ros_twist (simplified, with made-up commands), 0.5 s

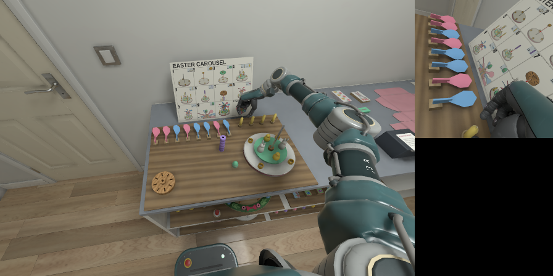R 658 -279 100, -16 12 -98, 61 80 -1, 15, tips 15 25 124, 15 68 125, 7 43 74, -10 40 66, -22 39 60. Base. Camera 129 -16 620, 61 -9 -79, -15 -99 0

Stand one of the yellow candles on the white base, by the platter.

twist: {linear: {x: 0.006, y: 0.010, z: -0.048}, angular: {x: 0.00, y: 0.00, z: 0.00}}
gripper: {position: 0.009}
thumb: {thumb_x: 0.000, thumb_y: 0.005, thumb_z: -0.001}
index: {index_x: 0.002, index_y: -0.008, index_z: -0.001}
middle: {middle_x: 0.000, middle_y: 0.000, middle_z: 0.000}
ring: {ring_x: 0.000, ring_y: 0.000, ring_z: 0.000}
little: {little_x: 0.000, little_y: 0.000, little_z: 0.000}
cmd_vel: {linear: {x: 0.000, y: 0.000}, angular: {z: 0.000}}
